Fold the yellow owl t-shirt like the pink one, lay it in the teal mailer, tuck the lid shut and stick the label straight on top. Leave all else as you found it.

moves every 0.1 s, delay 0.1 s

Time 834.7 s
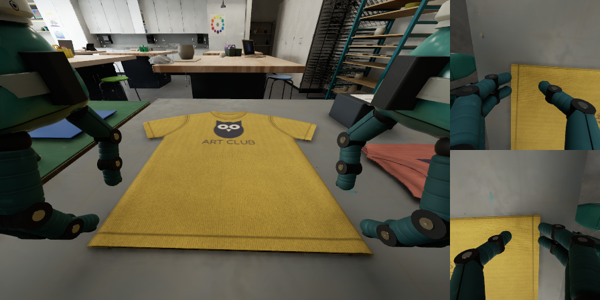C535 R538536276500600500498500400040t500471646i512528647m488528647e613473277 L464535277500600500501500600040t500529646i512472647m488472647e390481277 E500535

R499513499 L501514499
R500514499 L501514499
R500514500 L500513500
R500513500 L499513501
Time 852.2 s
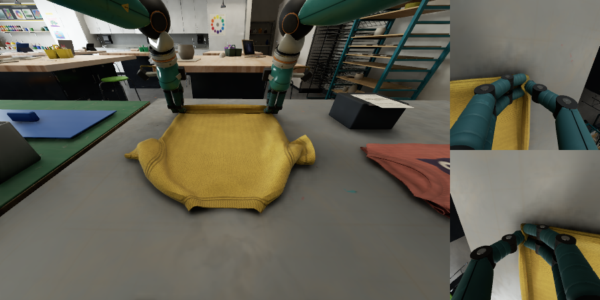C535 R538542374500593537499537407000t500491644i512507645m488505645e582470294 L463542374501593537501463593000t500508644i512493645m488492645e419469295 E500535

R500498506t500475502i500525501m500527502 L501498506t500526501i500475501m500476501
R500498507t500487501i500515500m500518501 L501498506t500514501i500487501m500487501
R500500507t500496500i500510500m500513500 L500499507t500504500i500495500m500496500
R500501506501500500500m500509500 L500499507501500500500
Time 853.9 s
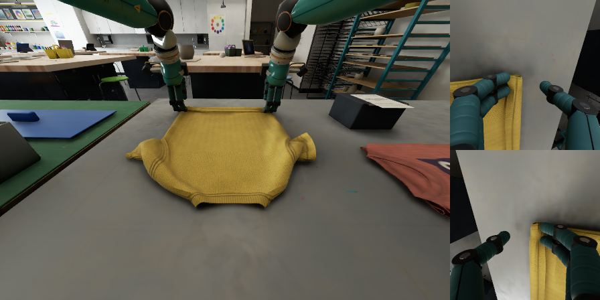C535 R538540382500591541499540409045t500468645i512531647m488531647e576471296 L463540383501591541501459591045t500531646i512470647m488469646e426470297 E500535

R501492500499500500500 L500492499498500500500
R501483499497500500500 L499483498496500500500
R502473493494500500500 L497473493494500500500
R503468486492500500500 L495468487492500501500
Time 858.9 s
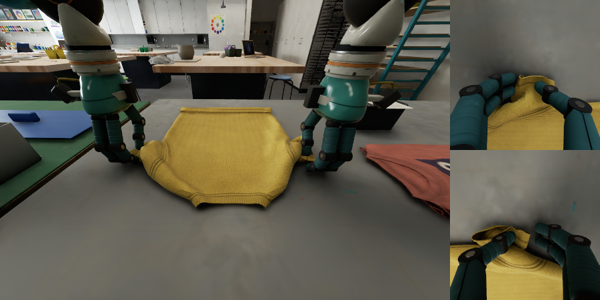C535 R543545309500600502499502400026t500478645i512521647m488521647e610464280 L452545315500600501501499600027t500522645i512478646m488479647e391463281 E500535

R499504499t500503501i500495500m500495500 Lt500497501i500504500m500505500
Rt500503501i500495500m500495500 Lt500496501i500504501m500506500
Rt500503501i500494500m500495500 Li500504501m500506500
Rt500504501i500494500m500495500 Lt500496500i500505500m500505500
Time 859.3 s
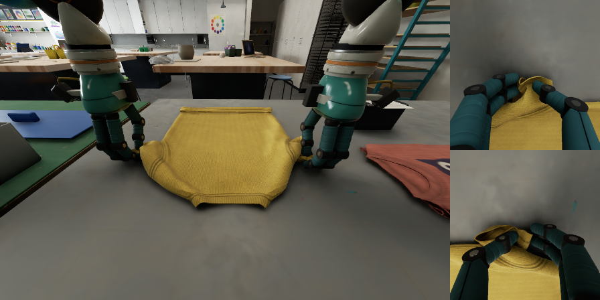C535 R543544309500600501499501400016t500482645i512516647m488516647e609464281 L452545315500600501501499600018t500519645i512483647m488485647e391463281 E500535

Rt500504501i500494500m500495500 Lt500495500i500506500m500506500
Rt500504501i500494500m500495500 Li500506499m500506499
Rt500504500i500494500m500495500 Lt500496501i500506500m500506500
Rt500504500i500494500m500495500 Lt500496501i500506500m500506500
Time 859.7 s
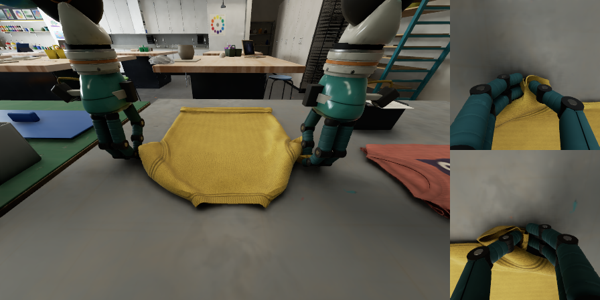C535 R543544309500600501499501400005t500487645i512509647m488510647e609464281 L452545315500600501501499600006t500514645i512489647m488491647e391463280 E500535

Rt500504501i500494500m500495500 Lt500499501i500505500m500505500
Ri500494500m500495500 Lt500502500i500506500m500507499
Rt500498501m500494500 L500504498i500506500
Rt500499500i500497499m500496499 Li500506500
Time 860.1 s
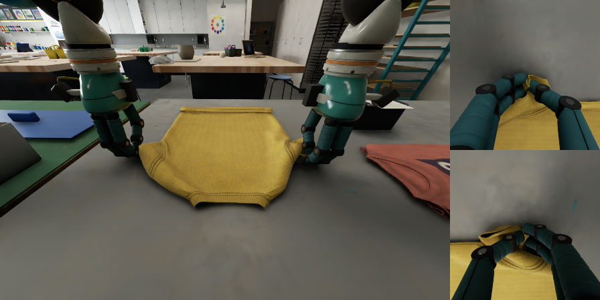C535 R543544309500600501499501400000t500491645i512504648m488506647e609464281 L452545315500600501501499600000t500512645i512495647m488496647e391463280 E500535

Rt500511495i500489494m500491495 Lt500489496i500507496m500508496
Rt500521489i500482490m500484491 Lt500479490i500513491m500515491
Rt500528483i500477486m500479487 Lt500472485i500518488m500521487
Rt500527484i500478487
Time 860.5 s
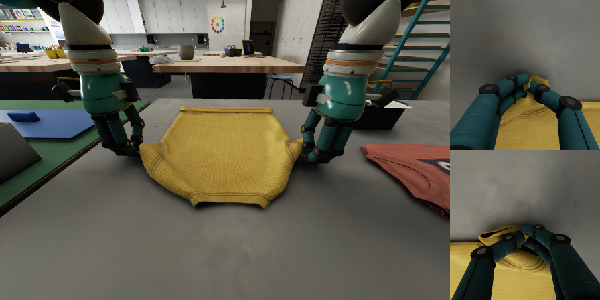C535 R543544309500600501499501400000t500493644i512500646m488504646e609464281 L452545315500600501501499600000t500510644i512499645m488497647e391463281 E500535

Rt500526485m500479488
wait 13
R502502498499499500500 L499500498
R504499497499498500500 L498498498499501500500
R506496496499497500500 L497495497499502500500
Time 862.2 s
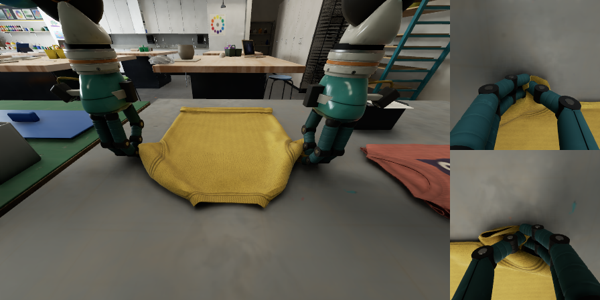C535 R543544309500600501500501400000t500493644i512500646m488504646e609464280 L452545315500600500502500600000t500509644i512499645m488497647e391463280 E500535

R507494496500496500500 L496493497500503500500
R508495497500494500500 L495495497500504500500
R508498497500492500500 L495498496500505500500
R508499497500492500500 L495499496500506500500
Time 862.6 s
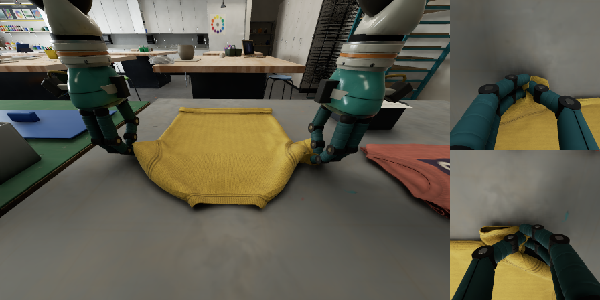C535 R547542307500600501509501400000t500494644i512500646m488504646e613462278 L450542313500600500508500600000t500509644i512499645m488497647e388461278 E500535

R509500497500492500500 L495500497500506500500
R510500498499492500500 L494500496499506500500
R510500498499492500500 L494500496499506500500
R509500498500492500500 L494500496500506500500
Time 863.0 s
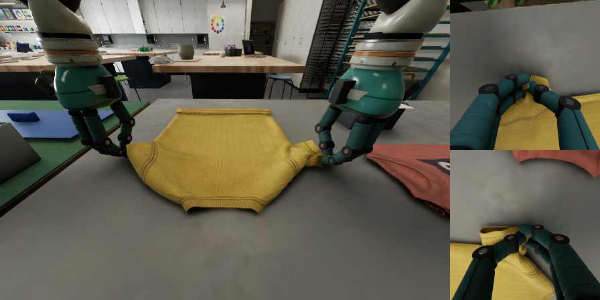C535 R550542306500600500520500402000t500494644i512500646m488504646e615461275 L448542312500600500516500599000t500509644i512499645m488497647e387460277 E500535

R510500497500492500500 L494501495500505500500e496495496
R511500497500492500500 L494501495500505500500
R511501498500492500500 L494500496500506500500
R511501499500492500500 L493500496500506500500
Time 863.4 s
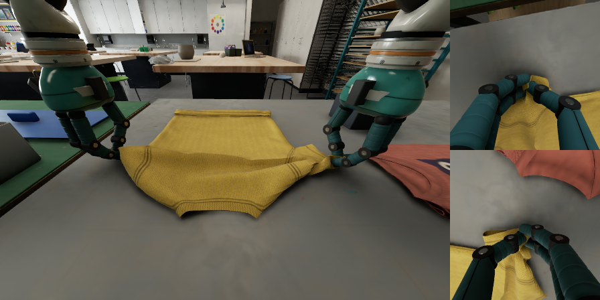C535 R555542305500600500533500406000t500494644i512499646m488504646e619460272 L445542309500600500525500597000t500509644i512499645m488497647e384459275 E500535

R511500498500492500500 L493500496500505500500
R510500498500493499500 L494500496500504500500
R507501499500495499500 L496501497500503500500
R504501500
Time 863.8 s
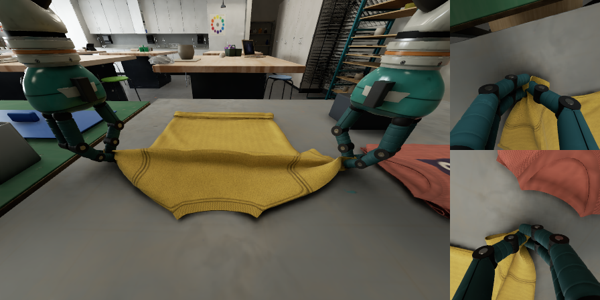C535 R559542304500600500542500409000t500494644i512499646m488504646e621459269 L443542308500600500531500595000t500509644i512499645m488497647e383458273 E500535

L499500499
hold
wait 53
R501502498t500523486i500482489m500479488e501497499 L499503497t500476486i500517490m500521488
R501504496t500515491i500491493m500488492 L499506495t500484491i500508494m500512492
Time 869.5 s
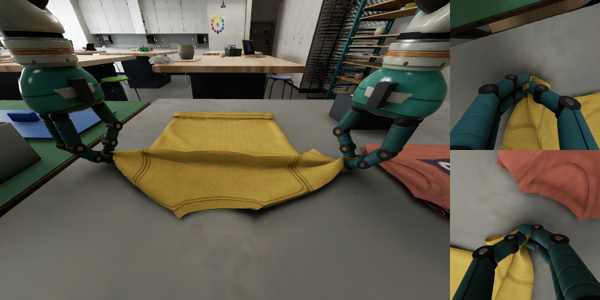C535 R560542304500600500543500410000t500494644i512499646m488504646e621459269 L442542308500600500532500595000t500509644i512499645m488497647e382458272 E500535

R501503497t500497499i500509499m500505498 L499504496t500500498i500492499m500495498
Rt500484502i500520501m500516500 Lt500512501i500481501m500483500
Rt500481503i500523502m500518501 L500500500t500516502i500479502m500482500
Rt500482502i500519501m500516501 Lt500515503i500483502
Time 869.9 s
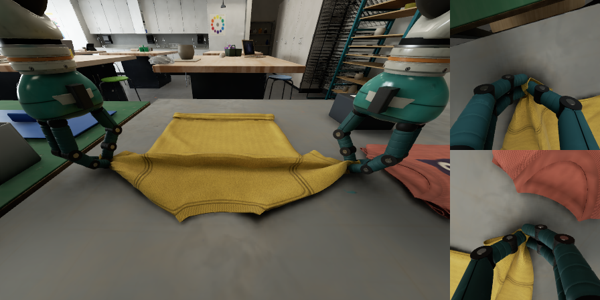C535 R560543303500600500543500410000t500491643i512507645m488509645e621459269 L442544306500600500532500595001t500511643i512493645m488492645e382459272 E500535

Rt500493501i500508501m500507501 Lt500506502i500492501
Rt500499500i500502500 Li500498500m500498500
Ri500499500m500499500 Lt500499500i500501500
Rm500499500
hold
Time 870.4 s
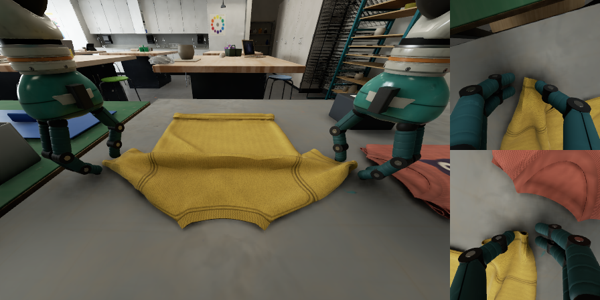C535 R560543303500600500543500410029t500476646i512523647m488522647e621459269 L442544306500600500532500595028t500523646i512478647m488478646e382459272 E500535

hold
R499495500500501501500 L500495500
R499489499 L500489500500499500500
R499482499500503500500 L500482499500497500500
R498479498500506500500 L502479497500495500500
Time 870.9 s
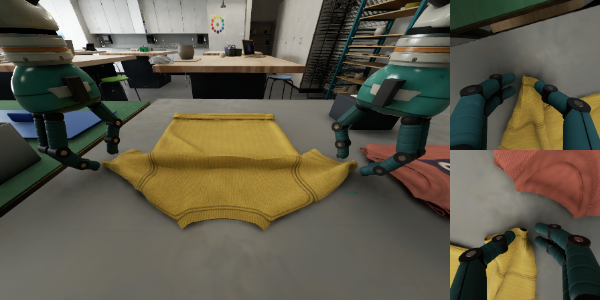C535 R560540303500600500542500409029t500476646i512523647m488522647e622458268 L442540306500600500531500595028t500523646i512478647m488478646e381458271 E500535

R493479497500510500500 L506479496500494500500
R488482495499513500500 L510482493499492500500
R483486495500513499500 L514485492500492500500
R479489494500512500500 L517488492500493501500
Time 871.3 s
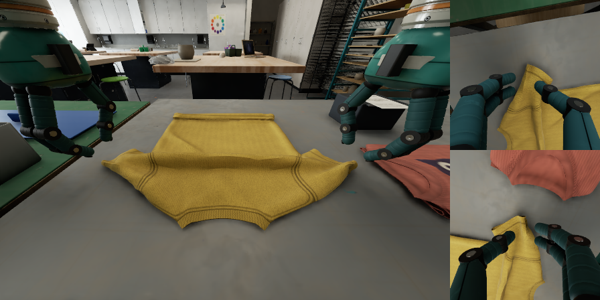C535 R556531301500600500526500404029t500476646i512523647m488522647e621454268 L445532304500600500520500598028t500523646i512478647m488478646e381454271 E500535

R477492493500511500500 L518491491500494500500
R478494494500510500500 L518493491500495500500
R482497495500507500500e487498512 L515497492500496500500
R487498496500505500500 L511498495500497500500
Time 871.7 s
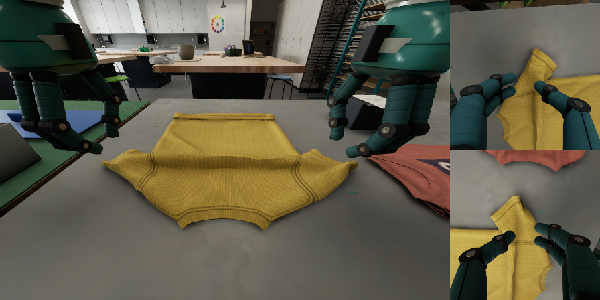C535 R547528299500600501511501401029t500476646i512523647m488522647e617454273 L453528300500600500512500599028t500523646i512478647m488478646e385453274 E500535

R493499498 L506499497
hold
hold
R500501500
R499501500
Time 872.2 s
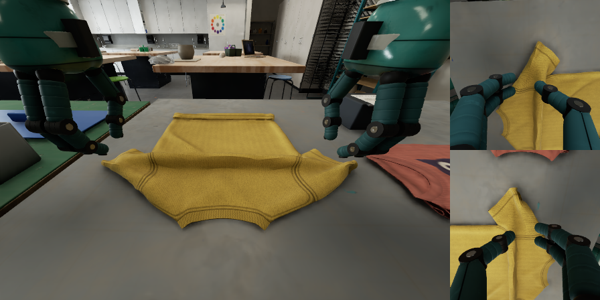C535 R544528298500600501508501400029t500476646i512523647m488522647e614453276 L455528299500600500510500599028t500523646i512478647m488478646e386453276 E500535

R496501498500501500500 L503501499500499500500
R492502496 L507502497e506498505
R488504494500502500500 L512504495500498500500
R485506493500502500500 L515506495
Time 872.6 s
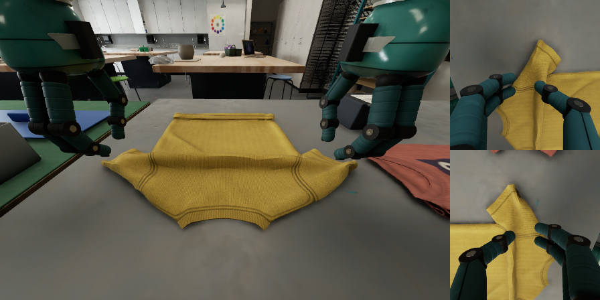C535 R542528297500600501507501400029t500476646i512523647m488522647e613454277 L457528298500600500509500600028t500523646i512478647m488478646e388453277 E500535

R484508492499503500500 L515508494499497500500
R484509493499503500500 L515509494499497500500
R485511493500503500500 L514512494500497500500
R487513493500503500500 L512514494500497500500
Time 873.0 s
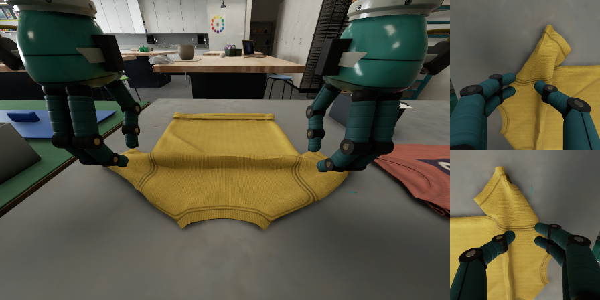C535 R535532294500600500502500400029t500476646i512523647m488522647e606458283 L464532295500600500505500600028t500523646i512478647m488478646e394456283 E500535

R490515494500502500500 L510515494500497499500
R492517496500502501500 L508517495
R495518497 L505518495
R497518498 L503518496
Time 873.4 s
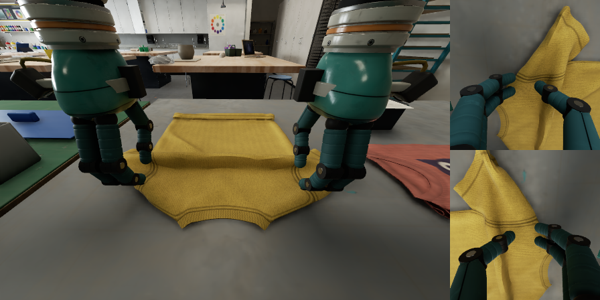C535 R531538291500600500499500400029t500476646i512523647m488522647e603462285 L468538293500600500502500600028t500523646i512478647m488478646e396460285 E500535

R498515498 L502515497
R499511499 L501511498
L500506499
L500502500
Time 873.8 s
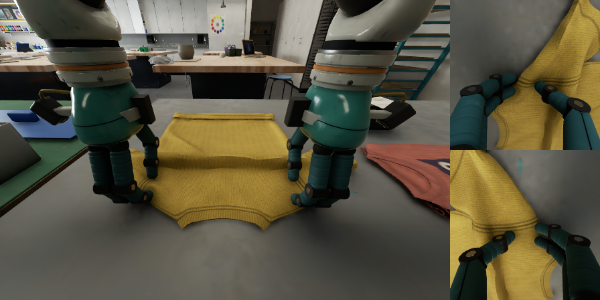C535 R530544291500600500499500400028t500477645i512522647m488522647e602466285 L469545292500600500502500600028t500523646i512478647m488478646e398465285 E500535

hold
hold
R500502497 L500501498
R500502495 L500501495
R500502492 L499501492e500498500
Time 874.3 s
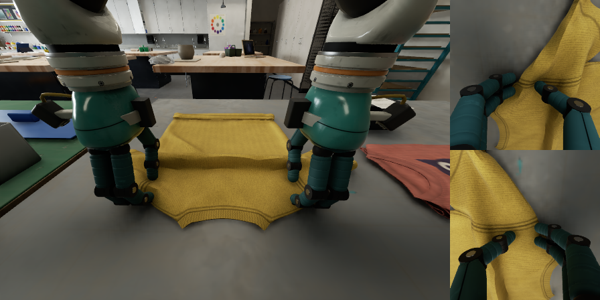C535 R529544290499600500499500400028t500477645i512522646m488521646e602466285 L469545291501600500502500600028t500523645i512478647m488478646e398465285 E500535

R501502490 L499501491
R501502489m500501500 L499501490
R501502488e499499501 L499501489
R501502489 L499501489
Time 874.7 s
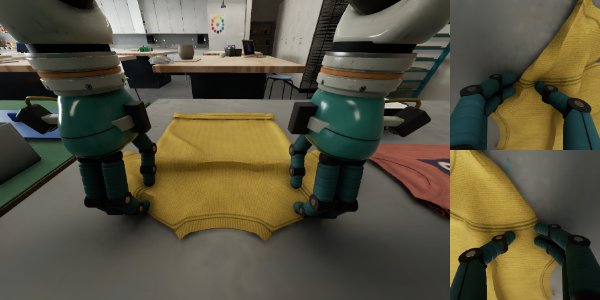C535 R529544287499600501499501400028t500477645i512522646m488521646e602467285 L469545288501600500502500600028t500523645i512478647m488478646e397464285 E500535

R501502489t500501500 L499501490
R501502489m500502501 L499501490
R501502488 L499501489
R501502488 L499501489
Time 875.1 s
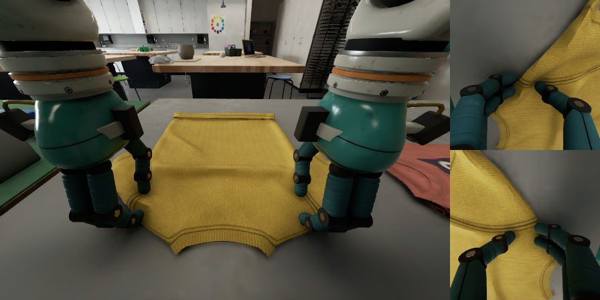C535 R529544282499600501499501400028t500477645i512522646m488522646e602466285 L468545283501600500502500600028t500523645i512478647m488478646e397465285 E500535

R501502488i500500501 L500501490
R501502489 L500501490
R500502489 L499501490
R500502491 L499501491
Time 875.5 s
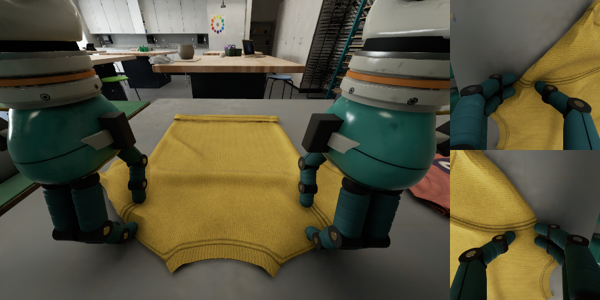C535 R530544278499600501499501400027t500477645i512521647m488522647e602467285 L468545279501600500502500600028t500523645i512478647m488478646e397466285 E500535

R501502493 L499501494
R501502496 L500501496
R501502498i500502500
hold
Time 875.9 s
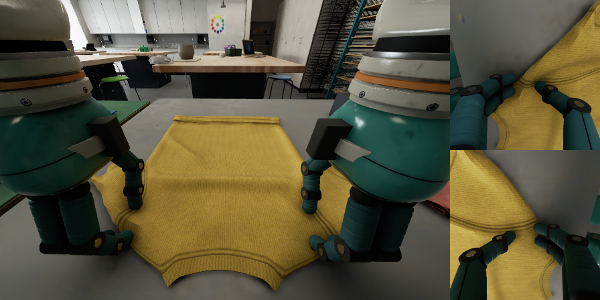C535 R529544276499600500499500400027t500477645i512521647m488522647e602468285 L468545277500600500502500600028t500523645i512478647m488478646e397466285 E500535

Rm500502500
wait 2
R501494500t500504500i500496500m500497500 L499493500t500496500i500504500m500503500e501491500
R501486501t500505500i500495500m500496500 L499484501t500495500i500505500m500504500
R501476505t500505500i500495500m500495500 L499474505t500495500i500505500
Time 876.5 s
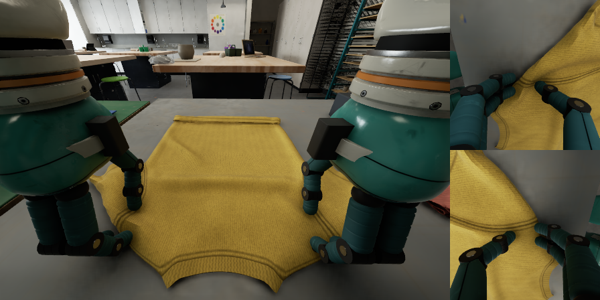C535 R530543275499600500499500400027t500478645i512522647m488523646e602467285 L468544277500600500502500600027t500523645i512479647m488478646e397465285 E500535

R501470510t500504500i500496500m500495500 L499470509t500496500i500504500m500504500
R501473519501500500500t500501500i500499500m500499500 L499473518501500500500t500497500i500503500m500504500
R502480528t500510497i500492498m500493498 L499480527t500491497i500507498m500506499
R503487533501500499500t500501500i500499500m500498500 L498486532501499501500t500499500i500501500m500502500
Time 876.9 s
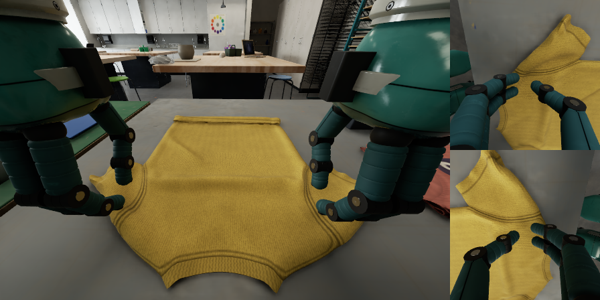C535 R530532280499600501499501400017t500483645i512516647m488517646e604459284 L468532281501600501502499600016t500517645i512484647m488483646e395457284 E500535

R503490535t500506498i500495498m500495499 L498490534
R503492536501500500500t500496502i500502501m500501501 L499493535501500500500m500499501e503493501
R503494536t500497501 L499494535
R503496536501500500500 L499495535
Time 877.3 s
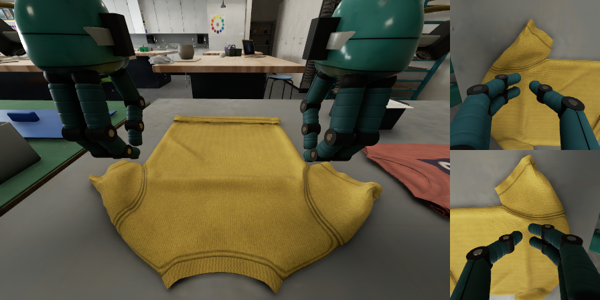C535 R531527295500600502499502400008t500488644i512513646m488513646e605456284 L467527296500600502501498600013t500515645i512486646m488485646e395453283 E500535

R502497536 L499497536501500500500
R502497537502500500500e494497504 L499498536502500500500
R503499536e493498504 L499499536
R503501535502500500500e492501505 L499500536502500500500
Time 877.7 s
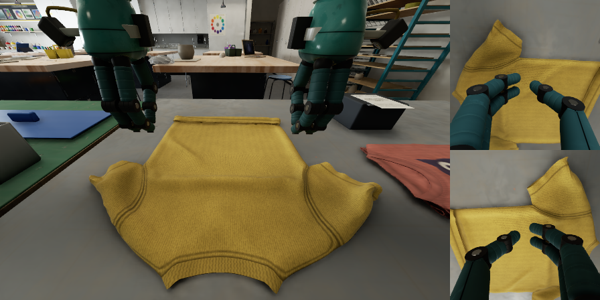C535 R533525311500600503499503400014t500484645i512515647m488515646e603455285 L467525311500600503501497600014t500516645i512485646m488485647e398453285 E500535

R503502536502500500500 L498502536502500500500
R503504536502500500500 L498505536502500500500
R503504535502500500500 L499504536502500500500
R503506535502500500500 L499506535502500500500
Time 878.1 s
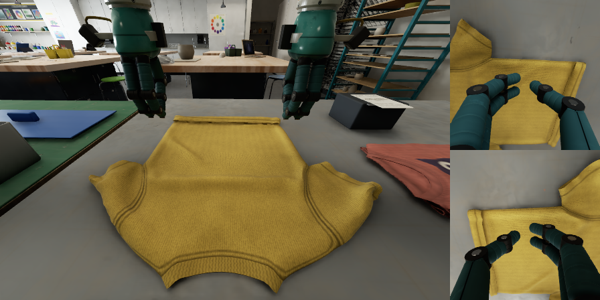C535 R534526328500600505499505400014t500484645i512515647m488515646e597457288 L466526329500600505501495600014t500516645i512485646m488485647e404456289 E500535

R503508534503500500500 L499508535502500500500
R503510533 L499509535502500500500
R503510532502500500500 L499510534502500500500
R502508526 L499509527502500500500
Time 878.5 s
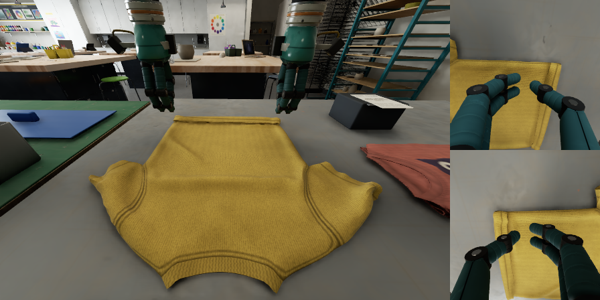C535 R535529342500600507499507400014t500484645i512515647m488515646e593460290 L466529343500600506501494600014t500516645i512485646m488485647e410459292 E500535

R502506518e489502504 L499507518
R501504509 L499503509
hold
R500501500501500499500
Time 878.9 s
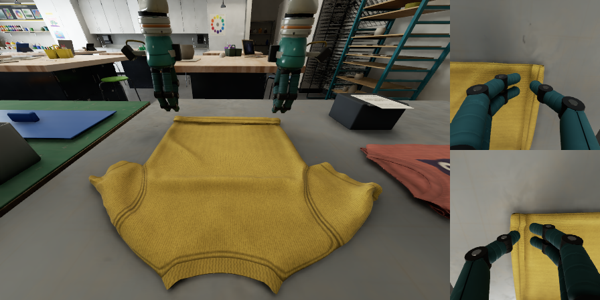C535 R536532350500600508499508400014t500484645i512515647m488515646e588462292 L465532352500600508501492600014t500516645i512485646m488485647e415462294 E500535

hold
hold
R500503499 L500503500
R500506498 L500507501
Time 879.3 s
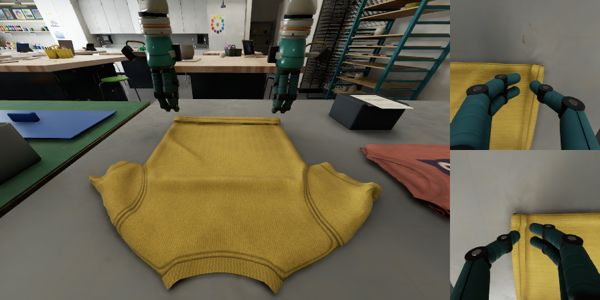C535 R536532350500600509499509400014t500484645i512515647m488515646e588462292 L465532352500600508501492600014t500516645i512485646m488485647e415462294 E500535

R501511498 L500511501
R502513498 L500513501
R502515497 L499515501
R501514497 L499515501
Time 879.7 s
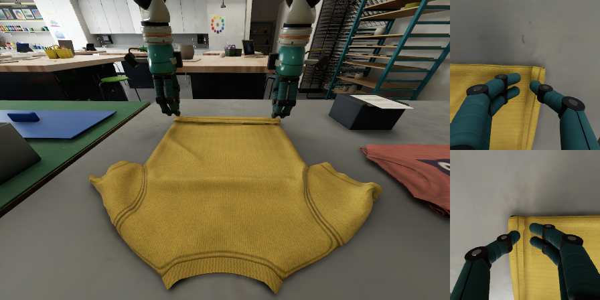C535 R536536349501600509499509400014t500484645i512515647m488515646e588464292 L465536352500600508501492600014t500516645i512485646m488485647e415464294 E500535

R501514497 L499515500
R501514497 L499515500
R501512498 L499512501
R501508499 L500508501
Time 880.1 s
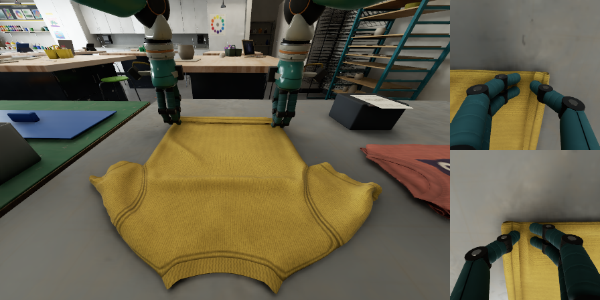C535 R537543348501600509499509400014t500484645i512515647m488515646e589467292 L465543352500600508501492600014t500516645i512485646m488485647e416468294 E500535

R501504499 L500504500
hold
hold
hold
R501503502t500490500i500511500m500511501 L500502502t500510500i500490500m500490500
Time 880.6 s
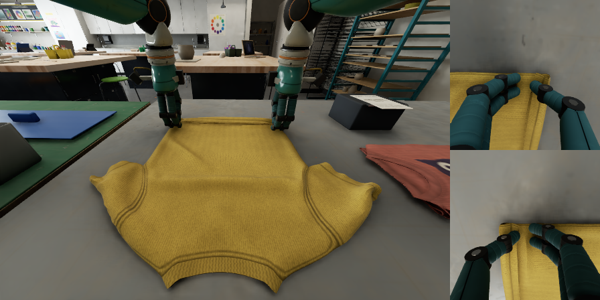C535 R537544348500600509499509400013t500484645i512514646m488514646e589468292 L465545353500600508501492600013t500516645i512485646m488485646e417469294 E500535

R501503503499500500500t500480500i500523500m500523501 L500502503t500521500i500479500m500479500
R501503504t500468499i500534499m500534500 L500502503t500532499i500468499m500467499
R501503503499500500500t500461496i500543496m500544497 L500502503t500539496i500459497m500458497
R501504502t500467497i500546494m500548494 L500503503499500500500t500529498i500455494m500454494
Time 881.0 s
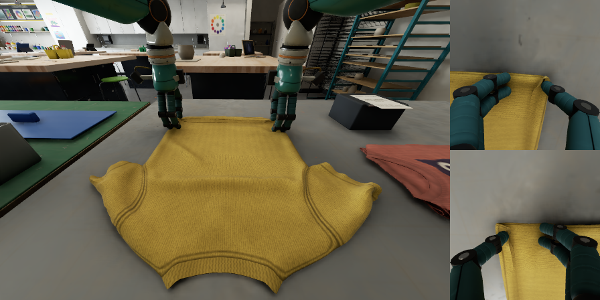C535 R537544350500600508499508400069t500454645i512542646m488539646e588469292 L465544354500600508501492600069t500546645i512459646m488460645e418469294 E500535

R501505502t500486500i500538493m500541493 L500504503t500513500i500463493m500461493
R500504502t500500502i500524494m500529493 L500503503t500501502i500475494m500474494
R500502503500500500500i500510497m500513496 L500501503500500501500i500489497m500488497
R501500503500500500500i500491504m500501500 L500499503i500507503m500499501
